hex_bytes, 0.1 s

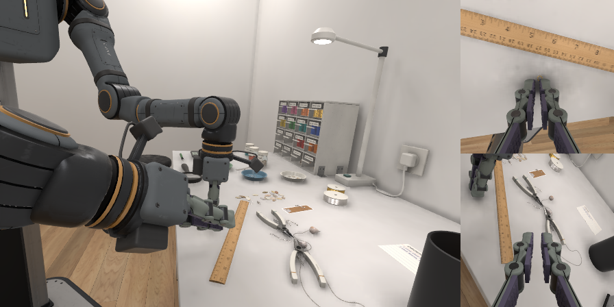R -5 161 294, 61 48 63, 78 -50 -38, 10. L -23 253 470, -2 100 0, 7 0 -100, 6. Camera 272, 2 22 98, 100 -7 0

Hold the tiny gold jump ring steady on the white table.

800800800800800800E7D80080B7E4800800800D96
